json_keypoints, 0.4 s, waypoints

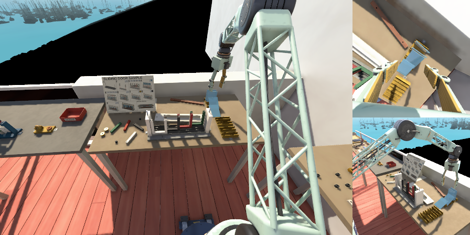R 997 -180 211, 0 0 -100, 46 -89 0, 98. Base. Camera 62 205 783, 72 -5 -69, -7 -100 0
{"arm": {"points": [997.2, -179.6, 330.9, 969.6, -127.6, 210.8, 1024.0, -232.3, 211.0]}, "base": [0.0, 0.0, 0.000]}

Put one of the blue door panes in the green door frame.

{"arm": {"points": [1015.2, -178.3, 319.6, 1008.6, -120.1, 199.3, 1022.8, -237.3, 199.8]}}
